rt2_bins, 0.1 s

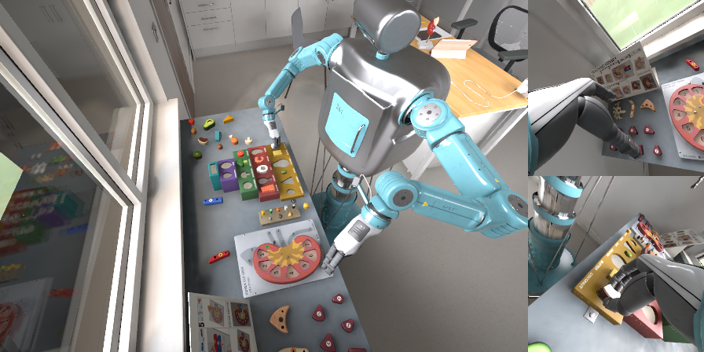R 263 -306 46, -1 0 -100, 24 97 0, 20, tips 16 28 124, 23 63 125, 6 61 125. L 458 406 374, 0 0 -100, -96 -26 0, 96, tips 15 12 123, 21 -106 124, 4 -106 125. Base. Camera 731 551 1032, -25 -56 -79, -89 46 -4

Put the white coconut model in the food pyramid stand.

0 128 129 127 128 128 128 242 128 128 128 128 128 128 128 128 128 128 128 128 128 128 128 0 128 128 128 128 128 128 128 128 128 128 128 128
